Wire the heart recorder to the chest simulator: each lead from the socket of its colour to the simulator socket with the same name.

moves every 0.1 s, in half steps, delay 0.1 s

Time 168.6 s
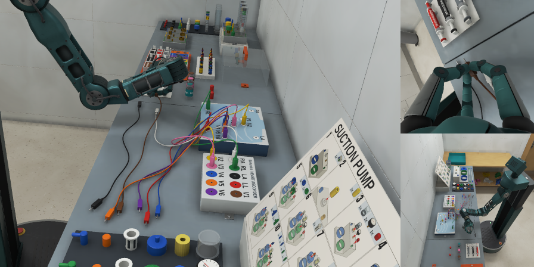C528 R474657615481584550539553425004t500497650i512507652m488507651e430640563

R543446479491510467500t500508495i475490484m523491485
R545450478492510467500i474490483m524491485
R547454478494510464500t500509495i473490482m525491484
R547456478496508464500t500509495i472490481m526490483
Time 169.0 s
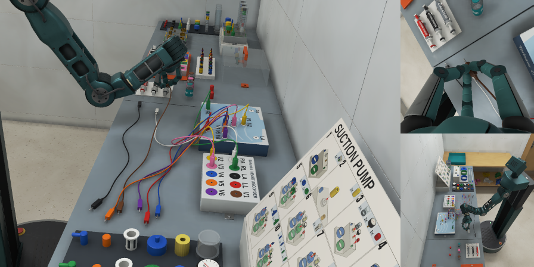C528 R484646611505590544545537419003t500497650i511507651m488507651e435637563

R547462478492508465500t500509494i471489479m528490481
R545468478490508463500t500509494i470489479m528490481
R543472481488506463500i470489479m528490481
R541476481488504465500t500508495i470489478m529490480
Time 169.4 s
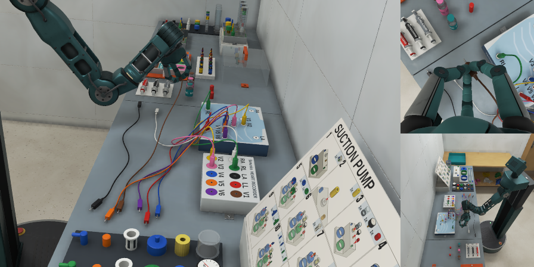C528 R495637606532587538548520415002t500498649i511506651m489507651e437636563

R538480484486502466500t500507496i471490479m529490480
R536484484484502466500i471490479m529490480
R532488487482500466500i471490479m529490480
R531490489480500467500i470490479m529491481
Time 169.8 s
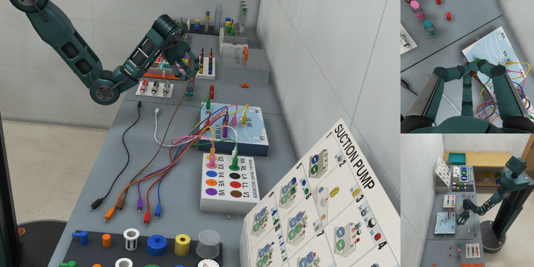C528 R504633602554579529549499413002t500498649i511506651m489507651e438636563

R529492489479500469500t500506497i470490479m529491481
R530494487477500471500i470490479m529491480
R534494486473498472500i470490479m529491480
R538494484471498474500t500505497i470490478m529491480
